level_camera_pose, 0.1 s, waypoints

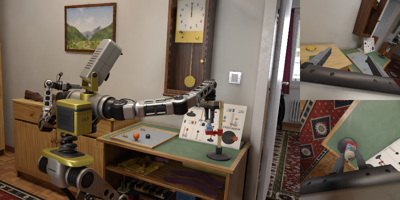R 360 352 1510, 5 100 0, -48 3 88, 33. L -504 244 1931, 93 7 36, 36 -4 -93, 110. Base. Camera 570, 1 16 99, 100 -4 0
R590588627505600500452503588033 L374561733593507536536496407110 B500500500

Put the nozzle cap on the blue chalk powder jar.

R590591628505600500452503588000
